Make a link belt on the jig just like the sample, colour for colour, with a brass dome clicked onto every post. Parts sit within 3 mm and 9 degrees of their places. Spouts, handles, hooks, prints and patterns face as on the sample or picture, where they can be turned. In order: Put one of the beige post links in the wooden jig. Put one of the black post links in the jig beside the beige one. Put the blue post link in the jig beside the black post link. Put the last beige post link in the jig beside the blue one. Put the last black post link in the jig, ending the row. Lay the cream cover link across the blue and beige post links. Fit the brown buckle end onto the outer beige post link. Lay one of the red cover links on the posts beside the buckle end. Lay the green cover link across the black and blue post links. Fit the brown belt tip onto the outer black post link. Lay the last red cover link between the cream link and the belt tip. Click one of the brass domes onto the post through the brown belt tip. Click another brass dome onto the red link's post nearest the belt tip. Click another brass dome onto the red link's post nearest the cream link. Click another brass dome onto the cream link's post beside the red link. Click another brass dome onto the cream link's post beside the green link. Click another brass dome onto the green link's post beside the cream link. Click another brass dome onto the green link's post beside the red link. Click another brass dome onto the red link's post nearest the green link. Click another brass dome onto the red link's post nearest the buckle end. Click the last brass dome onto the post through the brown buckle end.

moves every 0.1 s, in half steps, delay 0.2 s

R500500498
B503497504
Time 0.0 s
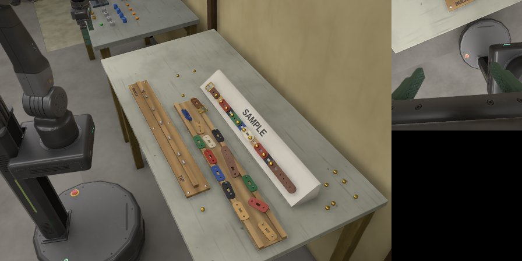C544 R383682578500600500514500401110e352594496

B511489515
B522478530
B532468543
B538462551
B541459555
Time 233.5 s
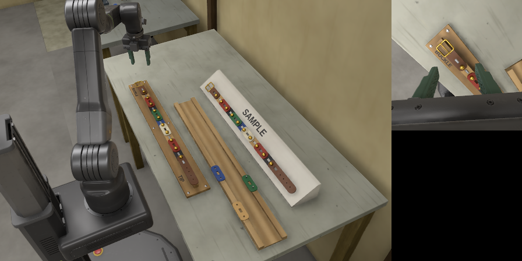C544 R430717578500600500598500481060e414619496

hold
hold
hold
hold
hold
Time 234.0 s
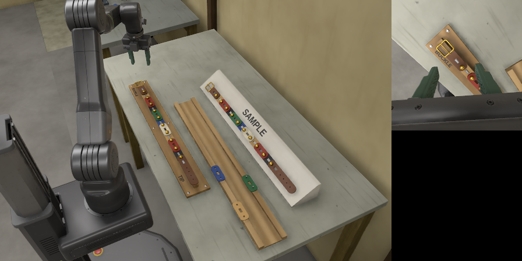C544 R430717578500600500598500481060e414619496

hold
hold
hold
hold
hold
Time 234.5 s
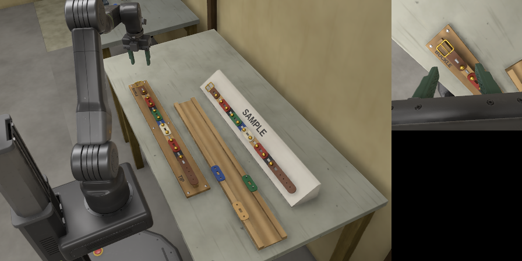C544 R430717578500600500598500481060e414619496

done
